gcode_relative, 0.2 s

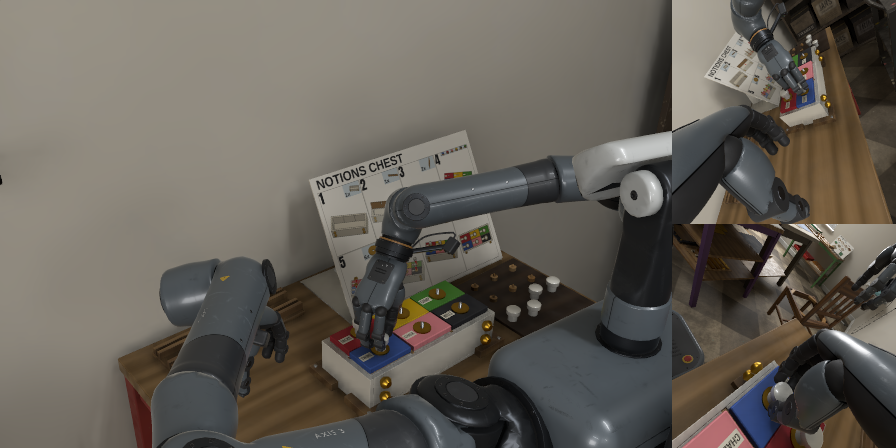R 495 -2 118, 0 -1 -100, -42 91 -1, 20, tips 16 29 124, 25 65 124, 6 66 125, -13 40 60. L 438 259 210, 1 0 -100, -52 85 0, 66, tips 17 -6 124, 27 -88 125, 6 -88 125, -13 -40 67. Base. Camera -333 623 936, 73 -47 -50, -54 -84 0

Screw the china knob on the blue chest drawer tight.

T1 G91 G1 X0.3 Y-0.4 Z0.6 A-0.6 B-0.4 C-20.6 S6.0
T1 M100 (ring) 0.0 1.0 -1.9
T2 G91 G1 X0.0 Y0.0 Z0.0 A0.0 B0.0 C0.0 S65.8
